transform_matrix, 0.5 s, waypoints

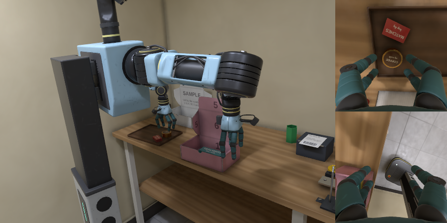R 332 -286 967, 0 -1 -100, -87 -50 0, 84, tips 19 -50 131, 19 50 131, -19 50 131, -19 -50 131. L 410 312 864, 0 0 -100, -26 97 0, 60, tips 19 38 131, 19 -37 131, -19 -38 131, -19 38 131. Base. Camera -290 -918 1410, 48 82 -31, 84 -53 -10
right matrix: 0.499 -0.867 -0.001 0.332 -0.867 -0.499 -0.005 -0.286 0.004 0.003 -1.000 0.967; gripper: 0.084; thumb: 0.019 -0.050 0.131; index: 0.019 0.050 0.131; middle: -0.019 0.050 0.131; ring: -0.019 -0.050 0.131
left matrix: -0.966 -0.257 -0.004 0.410 -0.257 0.966 -0.001 0.312 0.004 0.000 -1.000 0.864; gripper: 0.060; thumb: 0.019 0.038 0.131; index: 0.019 -0.037 0.131; middle: -0.019 -0.038 0.131; ring: -0.019 0.038 0.131
base: 0.000 0.000 0.000

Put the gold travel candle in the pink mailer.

right matrix: 0.499 -0.867 0.001 0.332 -0.867 -0.499 -0.004 -0.287 0.004 0.002 -1.000 0.967
left matrix: -0.967 -0.256 0.001 0.407 -0.256 0.967 -0.001 0.320 -0.001 -0.001 -1.000 0.826; thumb: 0.019 0.039 0.131; index: 0.019 -0.038 0.131
